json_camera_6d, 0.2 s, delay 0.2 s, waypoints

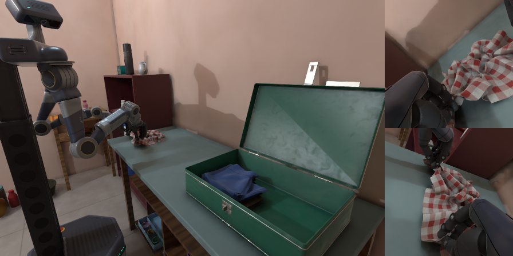R -330 63 1227, 3 95 30, -1 -30 95, 0, tips 16 46 122, 26 52 125, 4 53 124, -13 48 122, -28 50 109. L -445 27 1393, 30 87 40, -84 44 -32, 0, tips 15 -51 120, 23 -54 124, 3 -53 124, -13 -50 121, -28 -52 109. Base. Camera 450, -3 -96 -28
{"right": {"position": [-0.330, 0.063, 1.227], "rotation": [-0.999, 0.033, 0.003, -0.007, -0.303, 0.953], "gripper": 0.000, "thumb": [0.016, 0.046, 0.122], "index": [0.026, 0.052, 0.125], "middle": [0.004, 0.053, 0.124], "ring": [-0.013, 0.048, 0.122], "little": [-0.028, 0.050, 0.109]}, "left": {"position": [-0.445, 0.027, 1.393], "rotation": [0.458, 0.236, -0.857, -0.836, 0.442, -0.325], "gripper": 0.000, "thumb": [0.015, -0.051, 0.120], "index": [0.023, -0.054, 0.124], "middle": [0.003, -0.053, 0.124], "ring": [-0.013, -0.050, 0.121], "little": [-0.028, -0.052, 0.109]}, "base": [0.000, 0.000, 0.000]}

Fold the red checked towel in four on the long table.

{"right": {"position": [-0.320, 0.043, 1.221], "rotation": [-0.999, 0.033, 0.003, -0.007, -0.303, 0.953], "gripper": 0.000, "thumb": [0.018, 0.067, 0.111], "index": [0.020, 0.037, 0.118], "middle": [0.005, 0.046, 0.121], "ring": [-0.013, 0.049, 0.122], "little": [-0.028, 0.051, 0.109]}, "left": {"position": [-0.446, 0.002, 1.386], "rotation": [0.458, 0.236, -0.857, -0.836, 0.442, -0.325], "gripper": 0.000, "thumb": [0.019, -0.066, 0.112], "index": [0.020, -0.041, 0.119], "middle": [0.004, -0.047, 0.121], "ring": [-0.013, -0.051, 0.121], "little": [-0.028, -0.053, 0.109]}, "base": [0.000, 0.000, 0.000]}
